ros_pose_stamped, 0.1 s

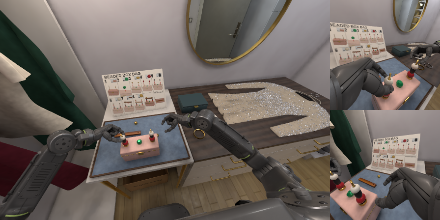R 464 -72 1009, -13 73 -67, 98 18 1, 23, tips 13 14 105, 13 64 105, 5 37 62, -8 34 55, -18 32 50. L 435 135 1018, -20 -71 -67, -97 26 1, 13, tips 13 -20 105, 13 -55 106, 5 -38 53, -8 -35 47, -18 -35 43. Base. Camera 133 -14 1463, 70 -12 -71, -17 -98 0
right_pose: {position: {x: 0.4637, y: -0.0719, z: 1.0086}, orientation: {x: -0.585, y: -0.702, z: -0.262, w: 0.310}}
right_gripper: {position: 0.0234}
right_thumb: {thumb_x: 0.0128, thumb_y: 0.0142, thumb_z: 0.1046}
right_index: {index_x: 0.0130, index_y: 0.0640, index_z: 0.1055}
right_middle: {middle_x: 0.0053, middle_y: 0.0366, middle_z: 0.0625}
right_ring: {ring_x: -0.0079, ring_y: 0.0339, ring_z: 0.0552}
right_little: {little_x: -0.0180, little_y: 0.0325, little_z: 0.0498}
left_pose: {position: {x: 0.4351, y: 0.1351, z: 1.0183}, orientation: {x: 0.559, y: -0.724, z: 0.242, w: 0.323}}
left_gripper: {position: 0.0132}
left_thumb: {thumb_x: 0.0133, thumb_y: -0.0205, thumb_z: 0.1045}
left_index: {index_x: 0.0129, index_y: -0.0547, index_z: 0.1058}
left_middle: {middle_x: 0.0053, middle_y: -0.0379, middle_z: 0.0531}
left_ring: {ring_x: -0.0080, ring_y: -0.0355, ring_z: 0.0472}
left_little: {little_x: -0.0183, little_y: -0.0351, little_z: 0.0425}
base: {forward: 0.0000, left: 0.0000, turn_left: 0.000}

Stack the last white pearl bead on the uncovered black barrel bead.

right_pose: {position: {x: 0.4637, y: -0.0718, z: 1.0086}, orientation: {x: -0.585, y: -0.702, z: -0.262, w: 0.310}}
right_thumb: {thumb_x: 0.0130, thumb_y: 0.0143, thumb_z: 0.1046}
right_middle: {middle_x: 0.0053, middle_y: 0.0369, middle_z: 0.0617}
right_ring: {ring_x: -0.0079, ring_y: 0.0340, ring_z: 0.0554}
right_little: {little_x: -0.0178, little_y: 0.0325, little_z: 0.0496}
left_pose: {position: {x: 0.4351, y: 0.1351, z: 1.0169}, orientation: {x: 0.559, y: -0.725, z: 0.242, w: 0.322}}
left_gripper: {position: 0.0159}
left_thumb: {thumb_x: 0.0134, thumb_y: -0.0191, thumb_z: 0.1044}
left_index: {index_x: 0.0128, index_y: -0.0560, index_z: 0.1057}
left_middle: {middle_x: 0.0053, middle_y: -0.0380, middle_z: 0.0531}
left_ring: {ring_x: -0.0081, ring_y: -0.0348, ring_z: 0.0480}
left_little: {little_x: -0.0179, little_y: -0.0347, little_z: 0.0429}
base: {forward: 0.0000, left: 0.0001, turn_left: 0.000}
